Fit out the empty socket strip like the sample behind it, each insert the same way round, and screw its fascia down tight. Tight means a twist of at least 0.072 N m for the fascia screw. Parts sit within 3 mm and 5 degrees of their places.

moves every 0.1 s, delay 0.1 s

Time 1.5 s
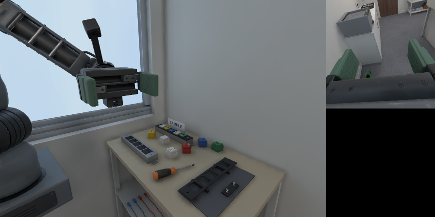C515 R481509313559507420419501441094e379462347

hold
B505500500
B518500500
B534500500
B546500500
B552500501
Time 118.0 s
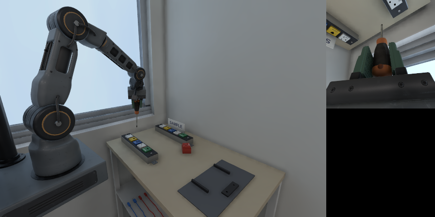C515 R456554465490595529402496481031e417466390

R517499490505528508500
R517499490505528509500
R517500489504528509500
R517500488504528509500
R516500488505528509500
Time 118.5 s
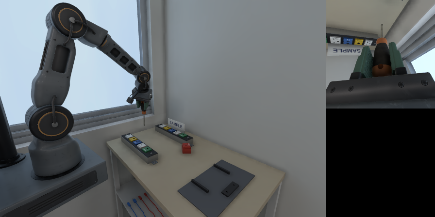C515 R466554460493591541407479531031e419466387

R516500488505527509500
R516500488505527509500
R516500487505527510500
R516500486506527510500
R516501486506527510500
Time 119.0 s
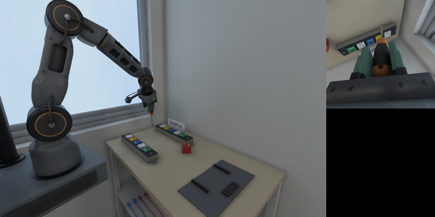C515 R475554454501586551440460569031e419465383

R516501486506527510500
R515501486506527510500
R515501485506527510500
R514501485506527510500
R514502484506527511500
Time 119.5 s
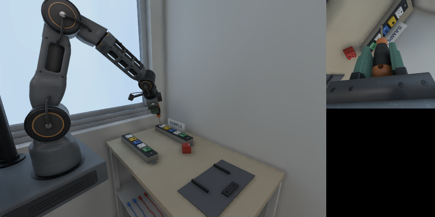C515 R483554446512582557489444582031e419465380

R515502484507527511500
R514502483507527510500
R513502482507527510500
R513502483508526510500
R513503483508526510500
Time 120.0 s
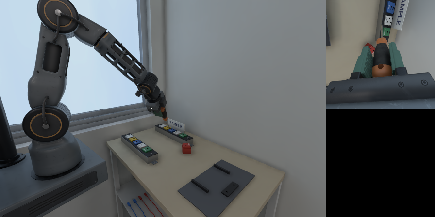C515 R491555437525578557540438567031e419464378

R513503482508527510500
R512502481508527510500
R512503480509526510500
R511504481509526510500
R511504481509526510500
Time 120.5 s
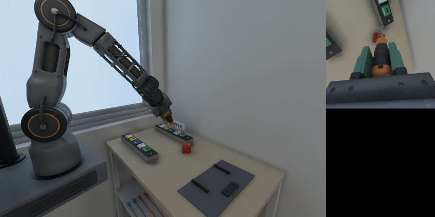C515 R498557427537576554577442528031e420464376

R510504480509526510500
R510505479509526509500
R510506480510527509500
R509506480510527509500
R509507479510526509500
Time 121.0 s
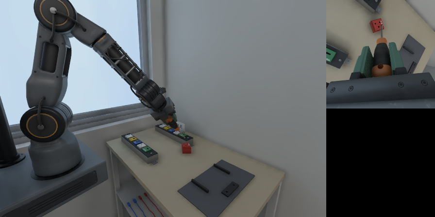C515 R504560417548575546588458477031e421465375

R508507478510526509500
R507509478510526509500
R507510479509527509500
R506513479509527509500
R506515479509526509500
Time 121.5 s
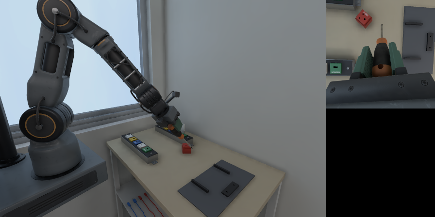C515 R509565405554577535570481431031e425465374

R504521481508522509500
R501527484506518509500
R490529487504510507500
R479529488502503504500
R472534488502501504500
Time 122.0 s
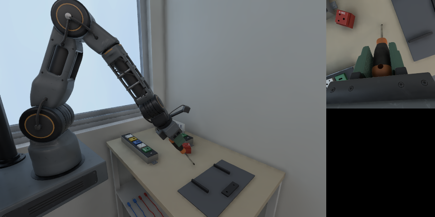C515 R509577396552582525542501409032e433469374

R471542489503500505500
R476545490503500504500
R481544492502500504500
R488541495501500504500
R493534498502500503500
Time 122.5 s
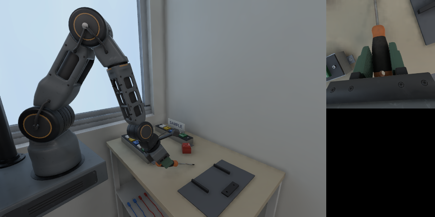C515 R496600390546584529541509409032e450479373

R497520499
R499507499500500501500
hold
R499500500
R499500500499500501514
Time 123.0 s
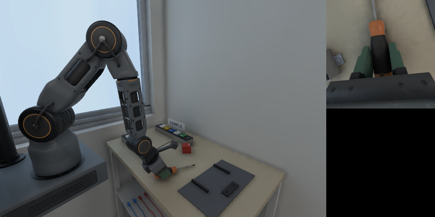C515 R495607389545584531542511410031e455483372

hold
R500499500500500501500
R500498500
hold
R500498500
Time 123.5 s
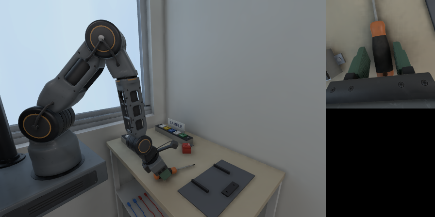C515 R495607389545584530541511410045e454482372

R500497501
R500490500
R499480500
R492468498
R486463497
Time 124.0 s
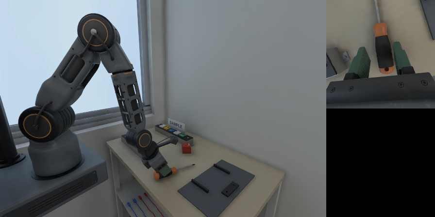C515 R493598389544584530542511410045e446475372

R488475498
hold
hold
hold
R503484498500500500540
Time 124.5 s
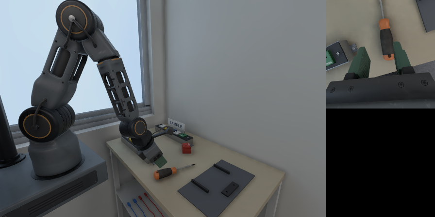C515 R490592388544584530542511410045e438471371

R507469495500500500540
R511463489500500500540
R516465484500500500540
R520468481500500500535
R521472479
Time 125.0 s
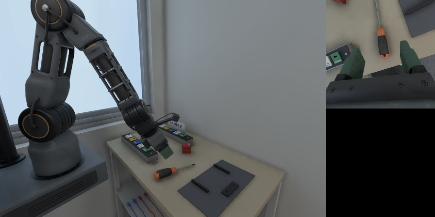C515 R496576383545584531542511410072e425466369

R516481484
R508492492
R501498499
hold
hold
